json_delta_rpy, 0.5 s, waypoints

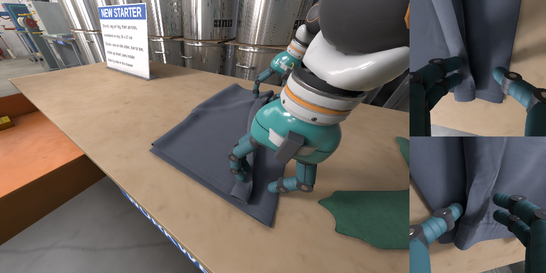R 625 -356 832, 31 21 -93, 50 80 35, 36, tips 0 -27 146, 12 26 147, -12 27 147. L 322 -154 832, 16 4 -99, -71 -69 -14, 36, tips 0 27 146, 12 -26 146, -12 -26 147. Base. Head -15 38. Camera 191 -22 1047, 76 -20 -62, -26 -97 0

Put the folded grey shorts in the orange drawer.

{"right": {"position": {"x": -27.0, "y": -37.4, "z": -1.6}, "rotation": {"roll": -12.6, "pitch": 12.1, "yaw": -2.1}, "thumb": {"thumb_x": 0.0, "thumb_y": -0.5, "thumb_z": 0.0}, "index": {"index_x": 0.0, "index_y": -0.1, "index_z": 0.0}, "middle": {"middle_x": 0.0, "middle_y": -1.0, "middle_z": 0.0}}, "left": {"position": {"x": -37.6, "y": -30.5, "z": 8.9}, "rotation": {"roll": -5.7, "pitch": 6.9, "yaw": -0.8}, "grip": 0.28, "thumb": {"thumb_x": 0.0, "thumb_y": 0.0, "thumb_z": 0.1}, "index": {"index_x": 0.0, "index_y": 0.1, "index_z": 0.1}, "middle": {"middle_x": 0.0, "middle_y": 0.4, "middle_z": -0.1}}, "base": {"forward": 0.1, "left": 0.0, "turn_left": 0.0}}
